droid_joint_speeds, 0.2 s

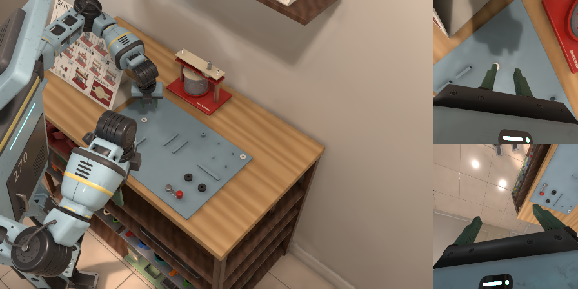R joints 110 25 -69 94 -76 115 -106, 418 -112 396, 0 1 -100, 0 100 1, 110. L joints 87 80 -97 119 71 -85 -38, 329 455 88, -4 22 -97, 98 18 1, 36. Torso joints 513. Base. Camera 707 -811 1450, -6 63 -77, 99 15 5

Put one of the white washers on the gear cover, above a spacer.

[-0.01, 0.00, 0.00, 0.00, 0.00, 0.00, 0.00, 0.00, -0.25, -0.11, -0.16, 0.28, -0.43, 0.09, 0.10, 0.67, 0.001, 0.000, 0.000, 0.00]
